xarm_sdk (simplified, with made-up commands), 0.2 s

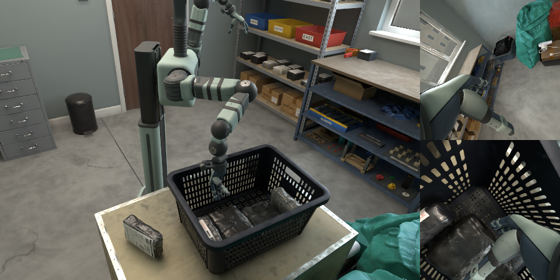R 295 -534 153, 41 -62 -67, -36 56 -74, 81, tips 11 -25 96, 18 88 105, 4 89 106, -11 90 102. L 323 432 559, 0 0 -100, -100 0 0, 81, tips 13 10 103, 18 -89 104, 3 -89 105, -11 -90 102. Base. Camera 284 -1326 927, -5 84 -55, 100 8 4
right.set_servo_cartesian([294.8, -533.8, 153.5, -132.1, 0.2, -146.9])
right.set_gripper_position(850)
right.move_thumb(11.1, -25.1, 96.2)
right.move_index(17.8, 87.8, 104.7)
right.move_middle(3.7, 89.5, 105.6)
right.move_ring(-11.0, 90.2, 102.3)
left.set_servo_cartesian([323.4, 431.7, 559.0, 179.9, -0.1, -90.0])
left.set_gripper_position(850)
left.move_thumb(12.6, 10.3, 103.3)
left.move_index(17.7, -89.0, 104.3)
left.move_middle(3.3, -89.5, 105.3)
left.move_ring(-10.6, -90.1, 102.1)
base.move(0.0, 0.0, 0.0)

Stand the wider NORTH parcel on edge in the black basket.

right.set_servo_cartesian([292.8, -532.6, 108.9, -132.1, 0.2, -146.8])
right.move_thumb(11.0, -26.1, 95.6)
right.move_index(18.1, 89.4, 103.9)
right.move_middle(3.8, 89.7, 105.5)
right.move_ring(-10.9, 90.2, 102.3)
left.set_servo_cartesian([323.6, 431.7, 558.9, 179.9, -0.1, -90.0])
base.move(0.1, 0.1, 0.0)
